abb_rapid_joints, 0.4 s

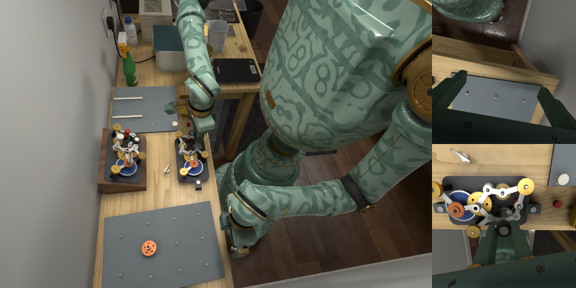R joints 64 17 -102 100 85 -90 -73, 332 -27 99, 1 1 -100, 15 -99 -1, 23. L joints -7 7 2 118 61 -140 51, 298 278 92, 0 1 -100, 9 100 1, 110. Torso joints 462. Base. Camera 449 394 731, -22 -50 -84, -97 23 12
T_ROB_R: MoveAbsJ [64.0,17.0,-102.1,99.7,84.7,-89.9,-72.6], vmax, fine, tool0;
T_ROB_R: g_MoveTo 22.6;
T_ROB_L: MoveAbsJ [-6.6,7.2,1.8,118.4,61.4,-140.0,50.5], vmax, fine, tool0;
T_ROB_L: g_MoveTo 110.0;
Set_torso [461.8];
Set_base [0.0,0.0,0.0];

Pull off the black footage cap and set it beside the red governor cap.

T_ROB_R: MoveAbsJ [63.9,18.1,-102.3,100.7,84.5,-89.8,-72.6], vmax, fine, tool0;
T_ROB_R: g_MoveTo 11.6;
T_ROB_L: MoveAbsJ [-6.6,7.2,1.8,118.4,61.4,-140.1,50.5], vmax, fine, tool0;
